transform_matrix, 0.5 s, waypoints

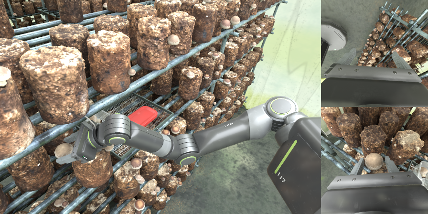R 813 -202 1329, 79 -21 -58, -13 -98 17, 63. L 639 248 1095, 15 -41 -90, 89 -35 30, 110. Camera 618 259 1850, -15 -77 -61, -99 14 7
right matrix: 0.597 -0.134 0.791 0.813 0.057 -0.976 -0.209 -0.202 0.800 0.170 -0.575 1.329; gripper: 0.063
left matrix: 0.437 0.888 0.147 0.639 0.844 -0.347 -0.409 0.248 -0.312 0.303 -0.901 1.095; gripper: 0.110

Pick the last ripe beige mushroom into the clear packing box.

right matrix: 0.598 -0.134 0.790 0.812 0.058 -0.976 -0.209 -0.202 0.799 0.171 -0.576 1.329; gripper: 0.056
left matrix: 0.437 0.887 0.148 0.638 0.844 -0.348 -0.408 0.248 -0.311 0.304 -0.901 1.095
